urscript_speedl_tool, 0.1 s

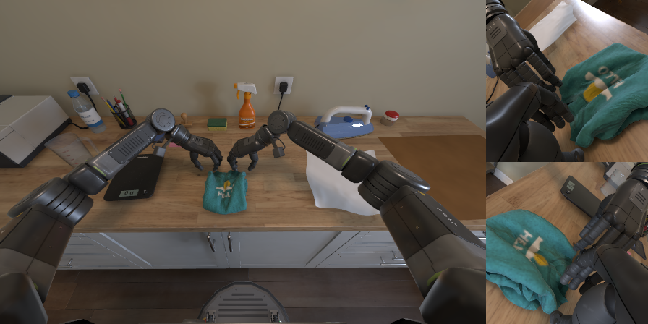R 0 507 428, -6 100 0, -100 -6 0, 36, tips 15 21 124, 21 72 125, 4 72 125, -13 73 121, -28 75 109. L -128 508 431, 7 100 -1, -100 7 0, 36, tips 15 -21 125, 21 -72 126, 4 -72 125, -12 -73 122, -28 -75 109. Base. Head 0 48. Camera 1479, 0 74 67, 100 0 0

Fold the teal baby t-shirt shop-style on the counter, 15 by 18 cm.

speedl(in_tool([0.000, 0.000, 0.000, 0.00, 0.00, 0.00]), a=5) # right
rq_move(159) # right
set_thumb([0.000, 0.000, 0.000]) # right
set_index([0.000, 0.000, 0.000]) # right
set_middle([0.000, 0.000, 0.000]) # right
set_ring([0.000, 0.000, 0.000]) # right
set_little([0.000, 0.000, 0.000]) # right
speedl(in_tool([0.000, 0.000, 0.000, 0.00, 0.00, 0.00]), a=5) # left
rq_move(161) # left
set_thumb([0.000, 0.000, 0.000]) # left
set_index([0.000, 0.000, 0.000]) # left
set_middle([0.000, 0.000, 0.000]) # left
set_ring([0.000, 0.000, 0.000]) # left
set_little([0.000, 0.000, 0.000]) # left
set_base([0.000, 0.000, 0.00])
set_head([0.00, 0.00])
